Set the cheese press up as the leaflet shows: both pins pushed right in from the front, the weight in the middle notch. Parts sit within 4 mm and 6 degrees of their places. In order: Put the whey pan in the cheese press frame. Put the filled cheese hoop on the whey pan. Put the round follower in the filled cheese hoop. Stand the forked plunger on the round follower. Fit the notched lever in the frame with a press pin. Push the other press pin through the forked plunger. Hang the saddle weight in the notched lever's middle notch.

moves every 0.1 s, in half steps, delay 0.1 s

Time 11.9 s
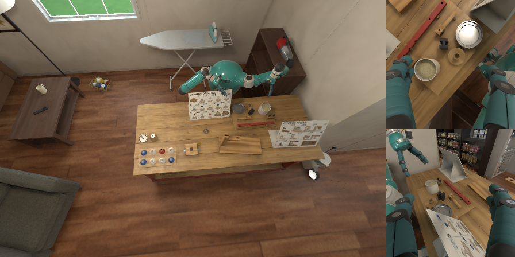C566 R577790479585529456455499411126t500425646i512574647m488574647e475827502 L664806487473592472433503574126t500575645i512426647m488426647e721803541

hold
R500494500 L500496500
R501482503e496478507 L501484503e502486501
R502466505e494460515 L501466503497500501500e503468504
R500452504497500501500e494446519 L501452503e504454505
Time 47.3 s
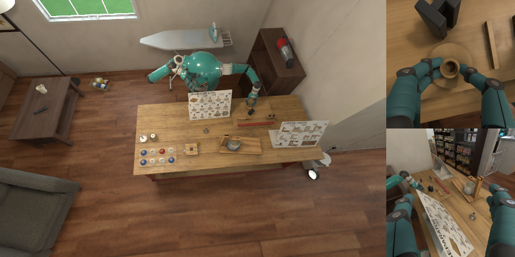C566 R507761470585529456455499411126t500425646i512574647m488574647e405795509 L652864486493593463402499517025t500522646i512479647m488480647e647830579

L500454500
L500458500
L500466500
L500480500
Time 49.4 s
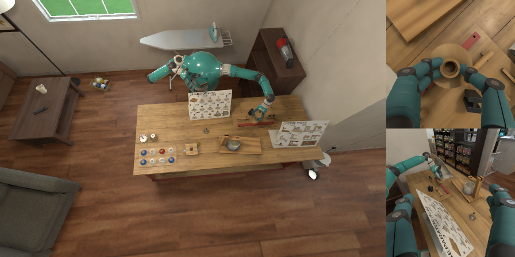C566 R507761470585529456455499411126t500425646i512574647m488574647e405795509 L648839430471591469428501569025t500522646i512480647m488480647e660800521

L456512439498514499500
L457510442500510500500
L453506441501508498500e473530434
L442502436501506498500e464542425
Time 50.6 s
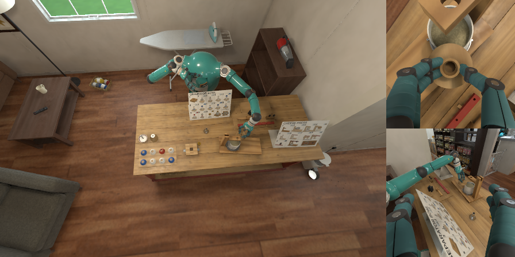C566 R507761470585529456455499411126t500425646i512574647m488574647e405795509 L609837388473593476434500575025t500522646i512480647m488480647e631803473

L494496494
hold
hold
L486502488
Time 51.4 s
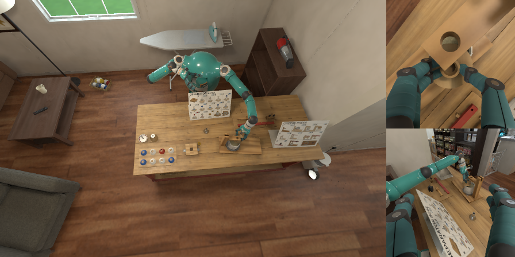C566 R507761470585529456455499411126t500425646i512574647m488574647e405795509 L601837381474593476433500574025t500522646i512480647m488480647e622802467

L478508478
L488512489
L495512497500500500500
L500514500
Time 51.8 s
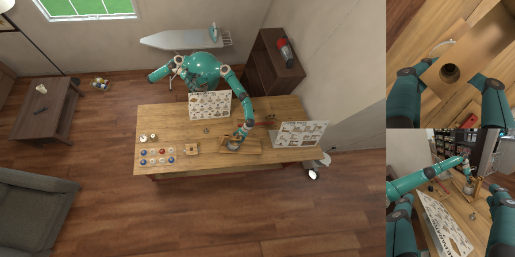C566 R507761470585529456455499411126t500425646i512574647m488574647e405795509 L596839376473593476433500574025t500522646i512480647m488480647e614801463

L500512500
hold
L500502500
hold
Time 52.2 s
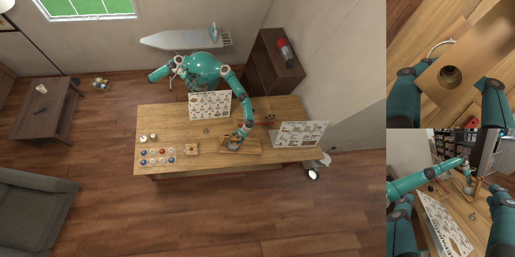C566 R507761470585529456455499411126t500425646i512574647m488574647e405795509 L596841376474593476433500574025t500522646i512480647m488480647e615802463

hold
L500506500
L500512500
L500516500
L500514500
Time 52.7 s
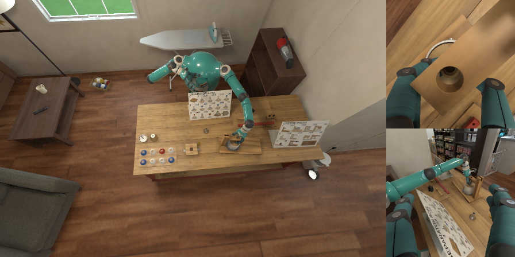C566 R507761470585529456455499411126t500425646i512574647m488574647e405795509 L596843376474593476432500574025t500522646i512480647m488480647e615803463

L500508500
hold
L500502500
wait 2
Lt500493498i500505499m500505499
L500500500t500501500i500501500m500501500
Lt500502500i500499500m500499500
L500500500t500503500i500497500m500497500
Lt500503500i500496500m500496500
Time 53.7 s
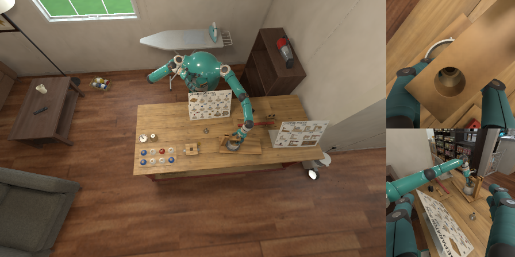C566 R507761470585529456455499411126t500425646i512574647m488574647e405795509 L596844376474593476432500574029t500524646i512478647m488479647e615804463

L500496500t500507500i500492500m500492500
L502482501t500507500m500490500
L504468505m500493500
L515462515m500497500
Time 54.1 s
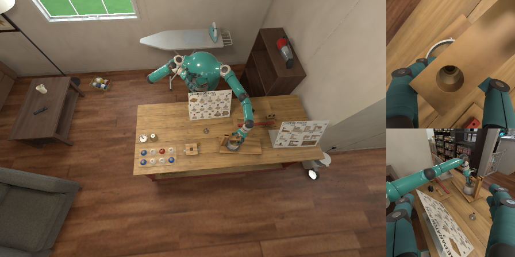C566 R507761470585529456455499411126t500425646i512574647m488574647e405795509 L596843376474593476432500574041t500530646i512472647m488472647e615803463

L528464525
L540472536
L546482542m500501500
L541488537
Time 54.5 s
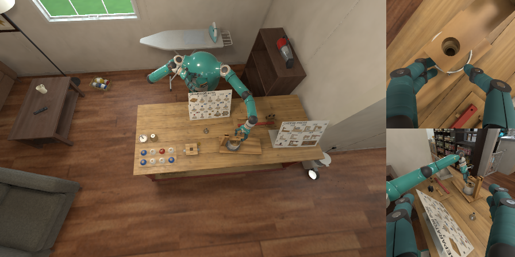C566 R507761470585529456455499411126t500425646i512574647m488574647e405795509 L603835382474593476432500574046t500532646i512470647m488469647e622801467

L532490529
L516494516
hold
hold
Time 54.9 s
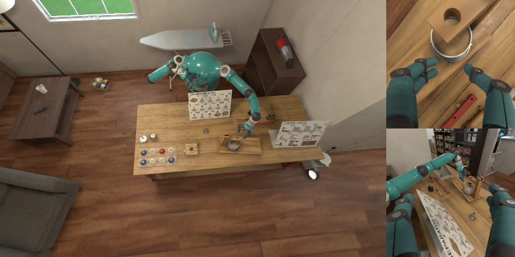C566 R507761471585529456455499411126t500425646i512574647m488574647e405795509 L609833387474593476433500574045t500532646i512470647m488470647e630801473

L501492519501490510500t500503500i500496500m500496500e520510518
L502480542502476517500t500507500i500493500m500493500e546512542
L503468564504462525500
L502464582507450532500
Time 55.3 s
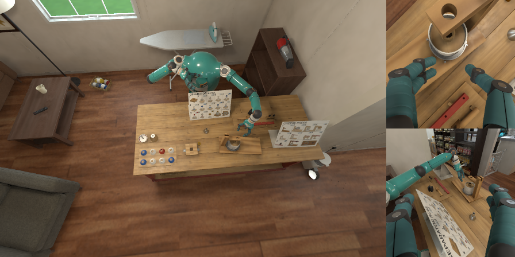C566 R507761470585529456455499411126t500425646i512574647m488574647e405795509 L609830393469591473424493565054t500536646i512466647m488465647e634802477

L504466592514444533500
L506472592518440529500
L508484587525440521500
L510498581529440514500e533458569
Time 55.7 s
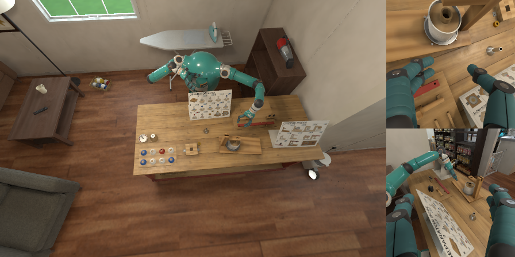C566 R507761471585529457455499411126t500425646i512574647m488574647e405795509 L610824412463587468408471526059t500539646i512463647m488463647e650797497

L516512571531440506500e522476551
Re498498503 L521524560532440500500e513484535
L529530551531440494500
L532542545530440492500
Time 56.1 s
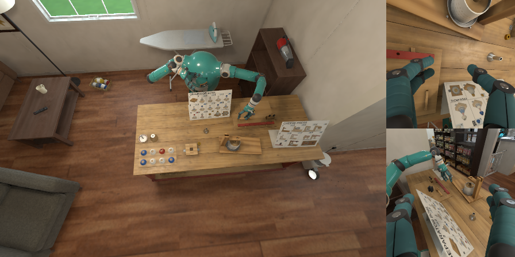C566 R507761471585529456455499411126t500425646i512574647m488574647e405794510 L614827427474593474408468477059t500539646i512463647m488463647e656790509

L536540538528440491500
L540546536526438490500
L545548534524436490500
L549550535520434493500
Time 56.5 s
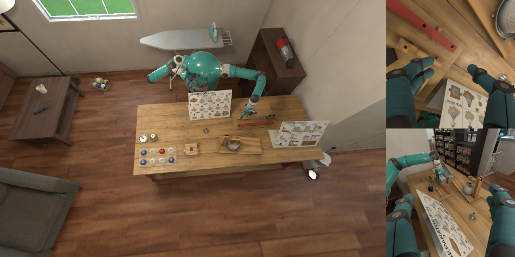C566 R507761471585529456455499411126t500425646i512574647m488574647e405795510 L623837435491598485427483433059t500539646i512463647m488463647e656788512

L554554535517430494500
L557554534515428494500
L558552532513428498500
L557548529511432501500
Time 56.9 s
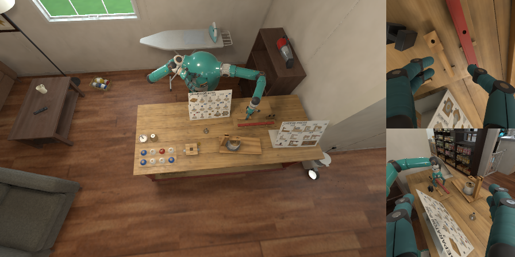C566 R507761470585529456455499411126t500425646i512574647m488574647e405795510 L633847442499600494464495407059t500539646i512463647m488463647e658792516

L546538524508444502500
L533528519504460500500
L517514510503478499500
L505504503
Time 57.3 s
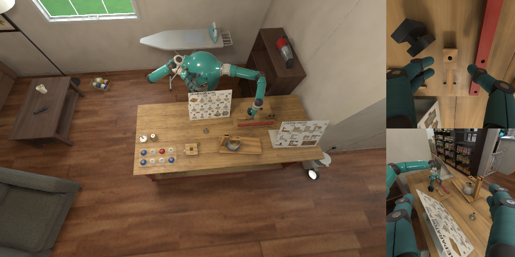C566 R507761470585529456455499411126t500425646i512574647m488574647e405795510 L644856448499600501508501400059t500539646i512463647m488463647e660797520

hold
hold
L498516499t500495500i500505500m500505500
L498534499499500502500
L498542499t500495500i500506500m500505500
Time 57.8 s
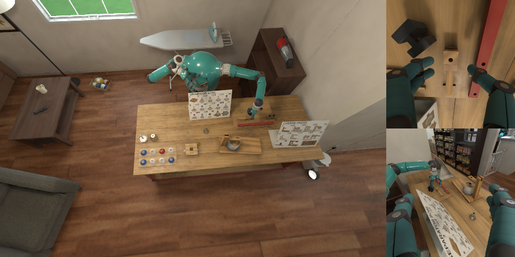C566 R507761470585529456455499411126t500425646i512574647m488574647e405795510 L644856448500600501509501400059t500539646i512463647m488463647e660797520

L500540500t500494500i500506500m500505500
L500534500498500499500t500494500i500506500m500505500
L499526502t500494500i500506500m500506500
L500514500t500494500i500506500m500506500
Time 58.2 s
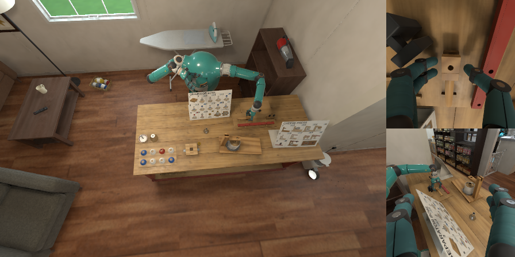C566 R507761470585529456455499411126t500425646i512574647m488574647e405795510 L644865448499600500509500400044t500531646i512471647m488470647e660800520

L500504500t500494500i500506500m500506500
Lt500494500i500506500m500506500
Lt500494500i500506500m500506500
Lt500494500i500506500m500506500
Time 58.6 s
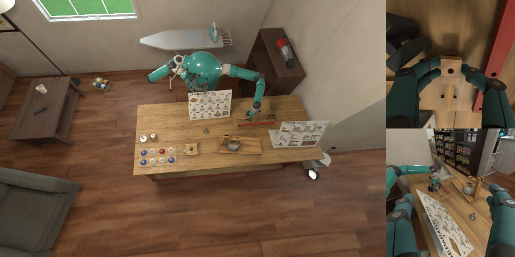C566 R507761470585529456455499411126t500425646i512574647m488574647e405795510 L643867448499600500509500400030t500524646i512478647m488477647e660801520

Lt500497500i500506500m500503500
Lt500498499i500502499
Lt500489496i500507497m500509497
Lt500480492i500513495m500515495
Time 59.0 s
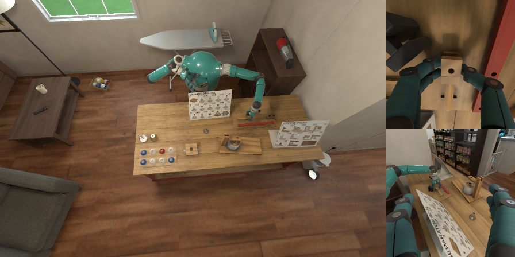C566 R507761471585529456455499411126t500425646i512574647m488574647e405795510 L643867448499600500509500400024t500521646i512482647m488479647e660801520

Lt500475488i500518493m500520492
Lt500477489m500521492
L500488500
L498474499i500518493
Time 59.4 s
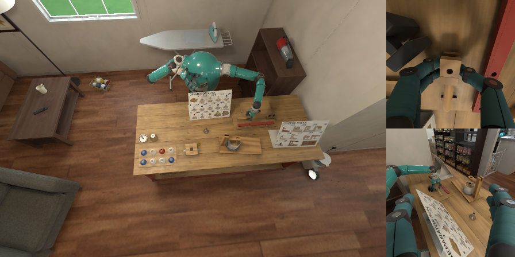C566 R507761471585529456455499411126t500425646i512574647m488574647e405795510 L643867448499600500509500400019t500517645i512483646m488479647e660801520

L498460499t500479491m500522491
L500454500
L500456500
L500466500
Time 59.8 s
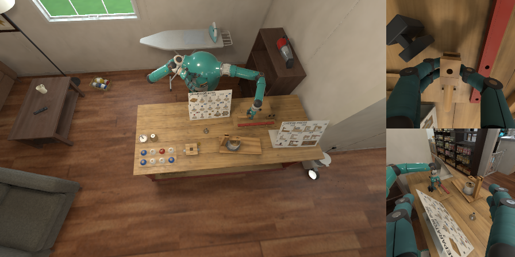C566 R507761471585529456455499411126t500425646i512574647m488574647e405795510 L643860448499600500509500400019t500517645i512484646m488479647e660798521

L500480500
hold
hold
hold
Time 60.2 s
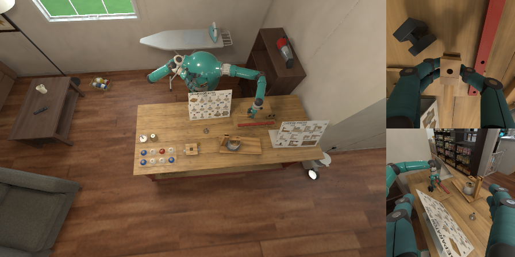C566 R507761470585529456455499411126t500425646i512574647m488574647e405795510 L643855448499600500509500400019t500517645i512484646m488479647e660797521

L493498496500492512500
L484494491502484522500
L476492486503474531500
L470492483502468538500
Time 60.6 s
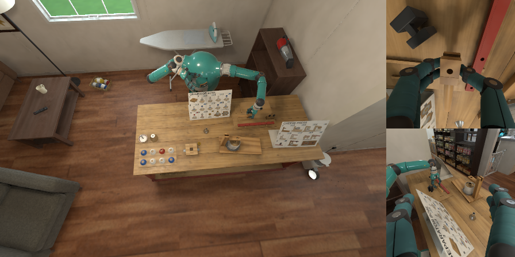C566 R507761471585529456455499411126t500425646i512574647m488574647e405795510 L641854446489599500517502401019t500517645i512484646m488479647e660798520

L467490481502466542500
L467488481503466543500
L468486480508464543500
L469486478508464543500
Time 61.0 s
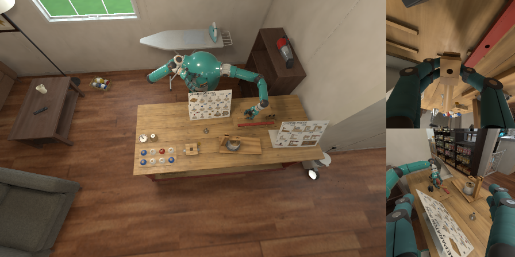C566 R507761471585529456455499411126t500425646i512574647m488574647e405795510 L633851442459591497539514409019t500517645i512484646m488479647e659804519

L470484476508464543500
L470480476510464544500
L471478474512464544500
L473478474514464545500
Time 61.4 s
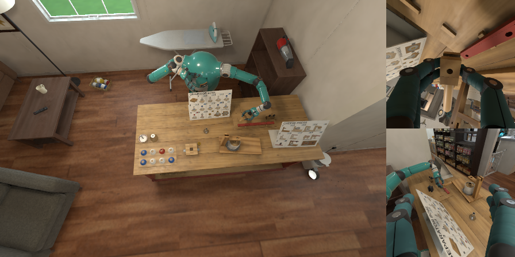C566 R507761471585529456455499411126t500425646i512574647m488574647e405795510 L626847437434574488554536424019t500517645i512484646m488479647e658811518

L475476475516464546500
L476474473516464546500
L477470471516464546500e492542507
L478470469517464544500
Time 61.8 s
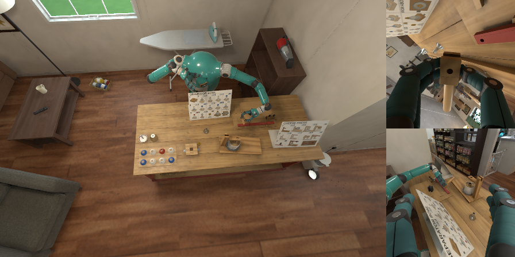C566 R507761470585529456455499411126t500425646i512574647m488574647e405795510 L620841431417551476555563445019t500517645i512484646m488479647e657818518

L481468469519466545500
L484466468519466547500
L486466467519466547500
L487466465519468547500
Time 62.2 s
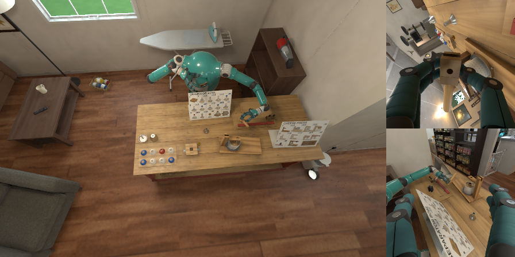C566 R507761470585529456455499411126t500425646i512574647m488574647e405795510 L616834424413529461543584466019t500517645i512484646m488480647e655826520

L490462465517468548500
L490460465517468548500
L493460464517470548500
L493458464516472550500
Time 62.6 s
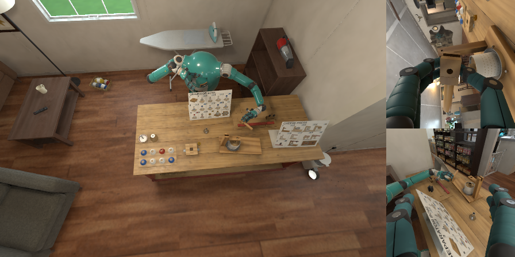C566 R507761470585529456455499411126t500425646i512574647m488574647e405795510 L614825416418506443516598487019t500517645i512484646m488480647e654832523

L493456464515472552500
L494454462516472553500
L494454462515476554500
L492454461513478555500
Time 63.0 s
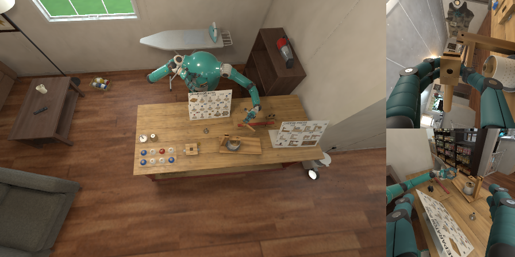C566 R507761470585529456455499411126t500425646i512574647m488574647e405795510 L613814407436483425474597500019t500517645i512484646m488480647e652836524

L489454457514478556500t500480491m500523490
L488450456516480557500
L483452456517482560500
L478454453519482561500
